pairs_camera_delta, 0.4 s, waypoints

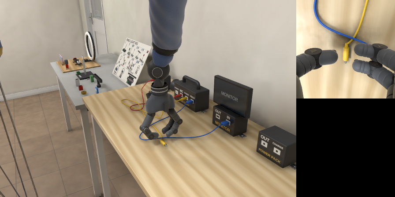R 50 142 988, 6 92 40, 89 -23 40, 24, tips 0 -24 158, 15 22 160, -15 22 160. Base. Camera 558, -5 -92 -40

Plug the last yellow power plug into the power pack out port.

position x=+3 y=+21 z=+3 rotation rx=-0.2 ry=-0.9 rz=-0.3 grip=-1 thumb thumb_x=+0 thumb_y=+0 thumb_z=+0 index index_x=+0 index_y=+0 index_z=+0 middle middle_x=+0 middle_y=+0 middle_z=+0 | base forward=+0 left=+0 turn_left=+0.0
